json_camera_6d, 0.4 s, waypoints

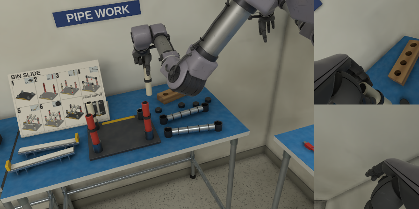R 572 -366 1361, 29 81 50, 21 -57 79, 96, tips 15 -12 123, 26 105 124, 5 106 125, -16 106 122, -40 102 103. L -43 -153 1157, 9 84 53, 13 52 -85, 20, tips 15 -28 125, 22 -62 126, 5 -64 125, -12 -43 56, -28 -40 51. Base. Camera 1558, -9 -85 -53
{"right": {"position": [0.572, -0.366, 1.361], "rotation": [-0.932, 0.124, 0.340, 0.214, -0.568, 0.795], "gripper": 0.096, "thumb": [0.015, -0.012, 0.123], "index": [0.026, 0.105, 0.124], "middle": [0.005, 0.106, 0.125], "ring": [-0.016, 0.106, 0.122], "little": [-0.040, 0.102, 0.103]}, "left": {"position": [-0.043, -0.153, 1.157], "rotation": [0.987, -0.146, 0.063, 0.130, 0.516, -0.846], "gripper": 0.020, "thumb": [0.015, -0.028, 0.125], "index": [0.022, -0.062, 0.126], "middle": [0.005, -0.064, 0.125], "ring": [-0.012, -0.043, 0.056], "little": [-0.028, -0.040, 0.051]}, "base": [0.000, 0.000, 0.000]}

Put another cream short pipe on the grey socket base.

{"right": {"position": [0.572, -0.366, 1.361], "rotation": [-0.932, 0.124, 0.341, 0.214, -0.569, 0.794], "gripper": 0.096, "thumb": [0.015, -0.012, 0.123], "index": [0.026, 0.105, 0.124], "middle": [0.005, 0.106, 0.125], "ring": [-0.016, 0.106, 0.122], "little": [-0.040, 0.102, 0.103]}, "left": {"position": [-0.089, -0.099, 1.133], "rotation": [0.987, -0.148, 0.063, 0.131, 0.517, -0.846], "gripper": 0.005, "thumb": [0.018, -0.050, 0.118], "index": [0.021, -0.048, 0.121], "middle": [0.005, -0.054, 0.121], "ring": [-0.012, -0.043, 0.056], "little": [-0.028, -0.040, 0.051]}, "base": [0.000, 0.000, 0.000]}
